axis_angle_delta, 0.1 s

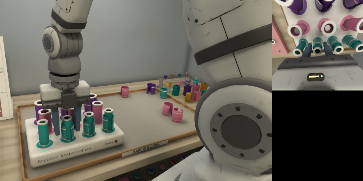R 444 86 82, 1 0 -100, -20 -98 0, 40. Camera -19 276 376, 69 -63 -35, -66 -75 7

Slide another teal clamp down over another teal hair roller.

position: 0.0 0.0 0.8; gripper: 4.2
